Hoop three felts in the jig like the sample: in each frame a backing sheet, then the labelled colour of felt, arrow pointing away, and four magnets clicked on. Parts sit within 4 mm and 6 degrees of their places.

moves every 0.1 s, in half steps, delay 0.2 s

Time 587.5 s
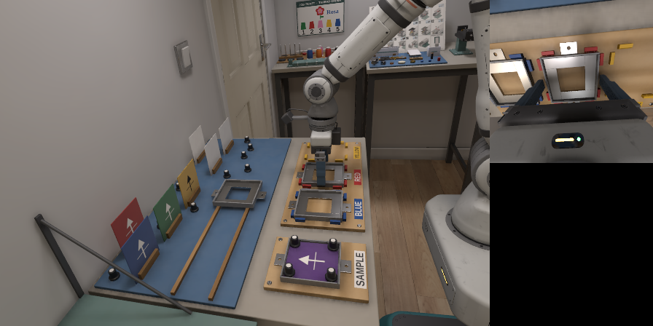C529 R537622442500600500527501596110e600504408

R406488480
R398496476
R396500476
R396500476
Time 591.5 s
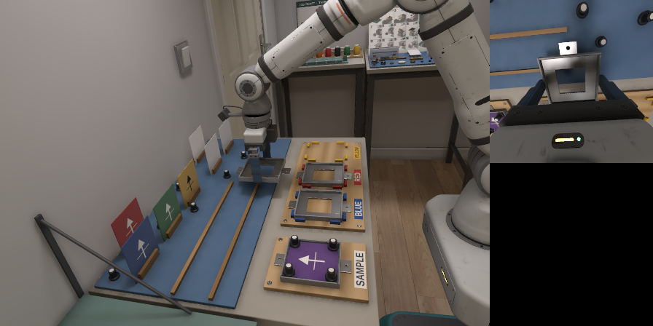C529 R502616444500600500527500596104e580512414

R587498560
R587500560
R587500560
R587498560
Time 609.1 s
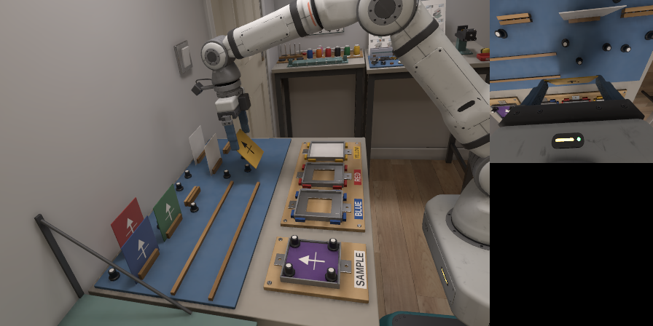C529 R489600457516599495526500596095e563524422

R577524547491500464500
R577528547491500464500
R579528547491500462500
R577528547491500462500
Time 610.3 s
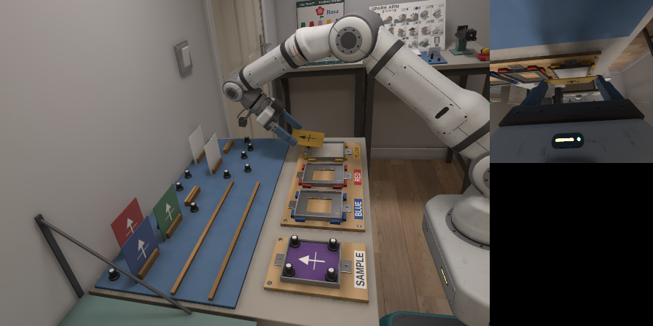C529 R527613480570569481527500596095e557538441

R500498500
hold
hold
hold
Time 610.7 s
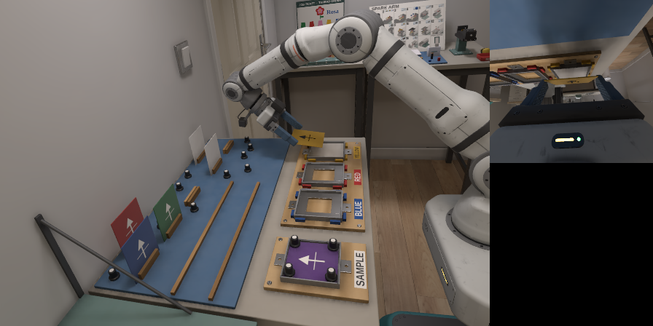C529 R527613480570569481527500596095e557538441

R516510496
R532518493498500500500
R538522491
R536522491
R532518491
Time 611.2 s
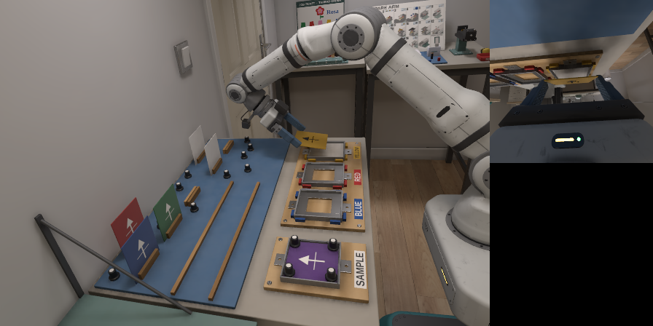C529 R530615479570568481527500596095e558536441

R530516493500498500500
R524516494
R518514494
R512508496
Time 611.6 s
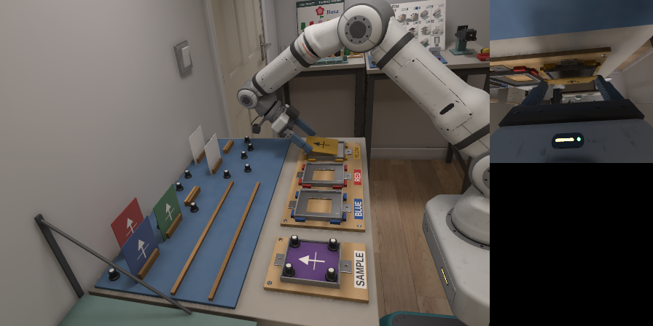C529 R538620477571568481526500597095e562532440

hold
R502502500
hold
hold
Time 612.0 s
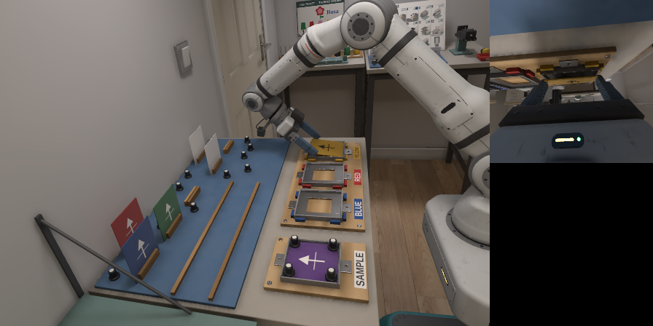C529 R540621476570568481526500597095e562532440

hold
hold
R500498500500500500512
hold
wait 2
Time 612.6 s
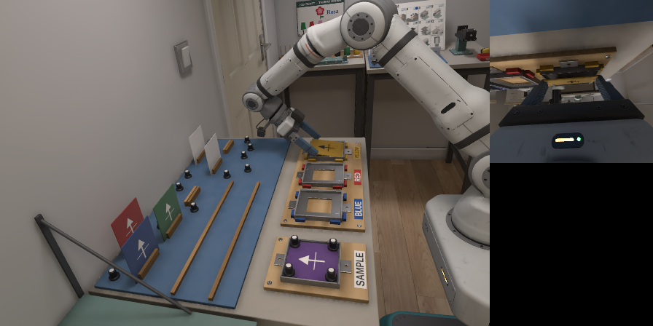C529 R540621476570568481526500597096e562532440

hold
hold
R498486500500500502500
R492462498500500506500
R478450498504500512500
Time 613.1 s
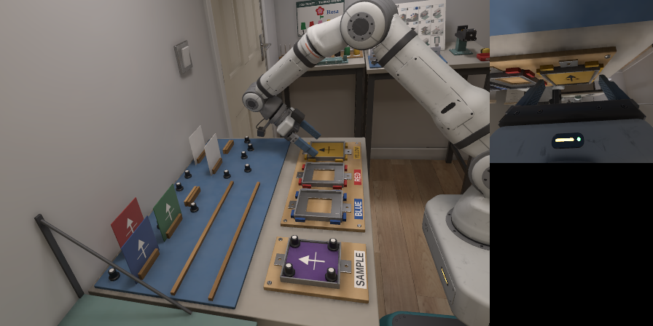C529 R540621476570568481526500597107e562532440

R460456495508500522500
R446466495507500530500
R442474493509500534500
R440476493509502536500
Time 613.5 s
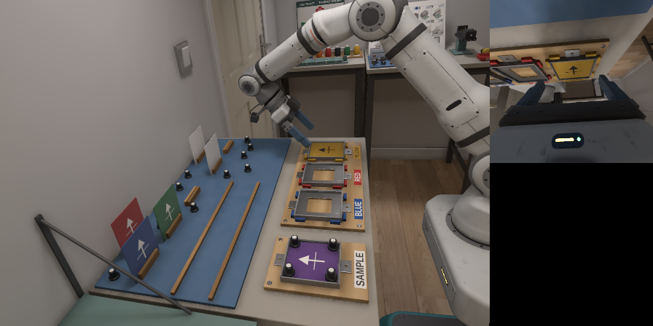C529 R534612476561577483526500597107e566527436

R438478493509500536500
R440478495509500536500
R440478495509500536500
R440480493509500536500
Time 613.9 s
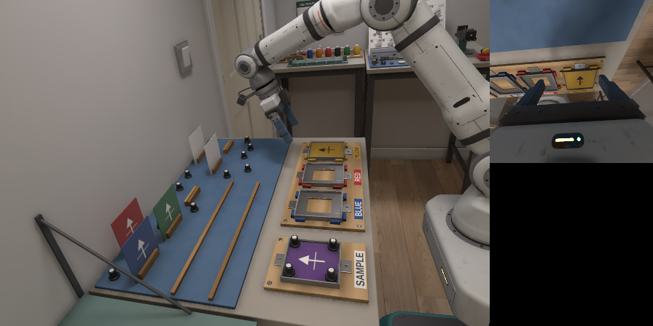C529 R520607474539592489526500597107e570522431

R438480493509500536500
R438482493509500534500
R438484493509500534500
R436486495509500536500
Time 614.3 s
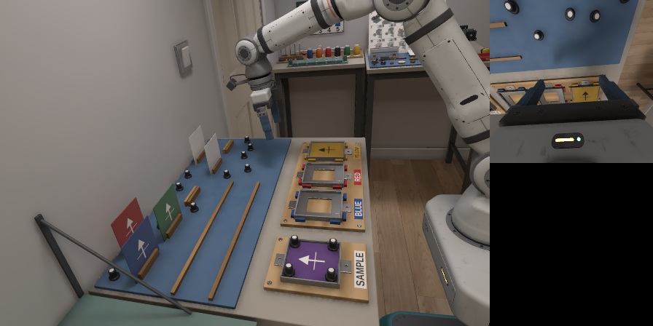C529 R507602473513599496526500597107e574518427

R436486495509500536500
R436488493509500536500
R436490493509500536500
R436494493511500536500
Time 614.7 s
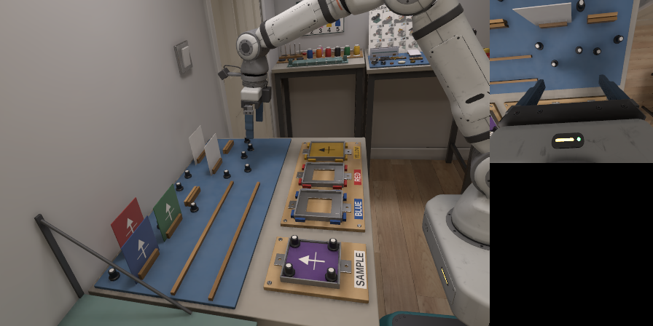C529 R493600472487599503526500597107e577515423

R436498493509500536500
R438498493509500534500
R446498495507500530500
R454500495506500526500
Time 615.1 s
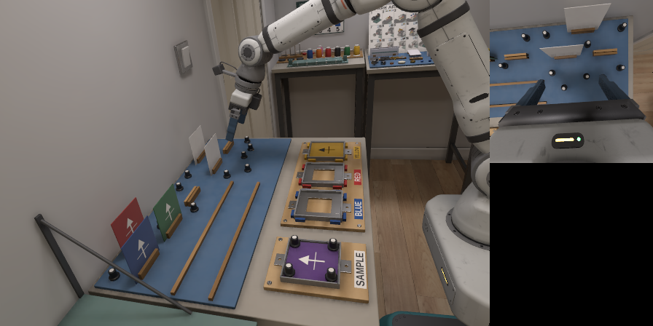C529 R479599470461592510526500596107e578514421

R462500497506500520500
R476500498504500514500
R490500498
hold
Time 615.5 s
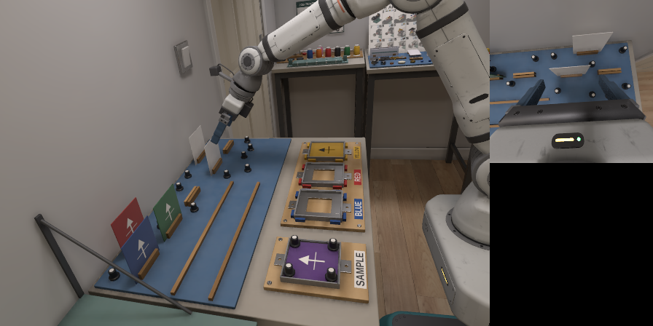C529 R469599470446583515526500596107e577514420

hold
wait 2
R490514502
R480530504
R476538506
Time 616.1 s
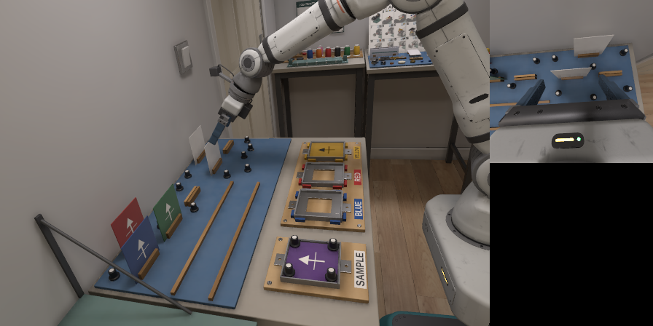C529 R469599469445582515526500596107e577514420

R478534506
R482528506
R484522504
R492512502
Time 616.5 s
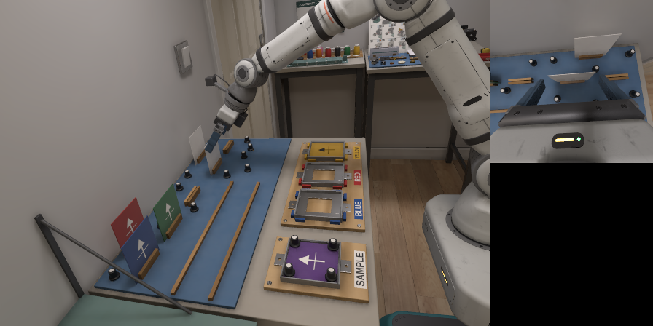C529 R464606470445582515526500596107e572518422

hold
R502500500
hold
R500500500500502500488
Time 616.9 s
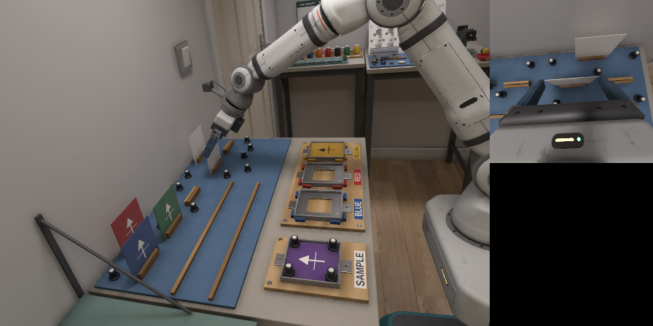C529 R462609471445582515526500596107e569520423

hold
hold
hold
R500496500
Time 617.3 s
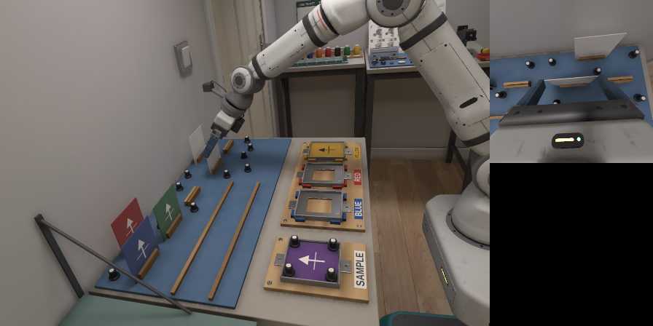C529 R462609471445582516527500596102e569520423

R500480500
R502460498500500498500
R510450490498500492500
R520454478496500484500
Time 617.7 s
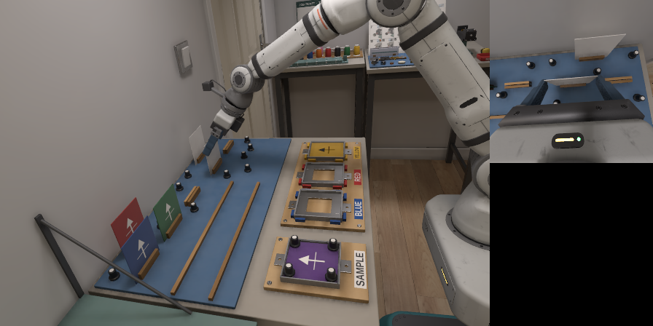C529 R462607471445582515527500596096e570519423

R529474464492500474500
R535490457491500468500
R539500453491500464500
R541500453491500462500
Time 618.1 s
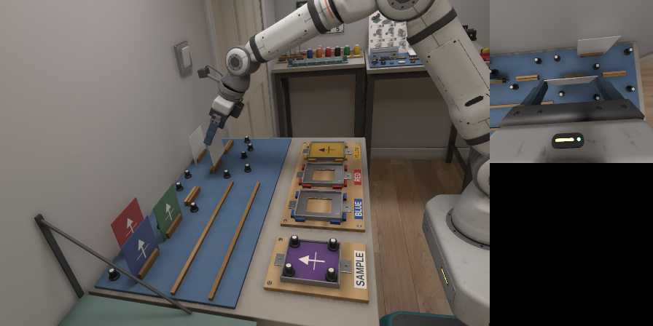C529 R466599466455588513527500596096e572517420

R541500451489500464500
R539502453489500464500
R541504451489500464500
R541508451491500462500
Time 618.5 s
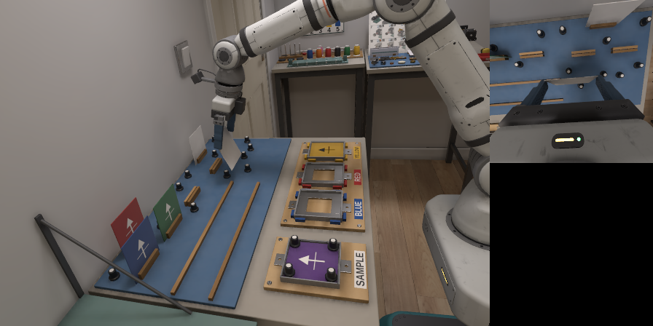C529 R475598456480598506527500596096e570518418

R543510449491500462500
R543512449489500464500
R543516447489500464500
R545518447489500464500
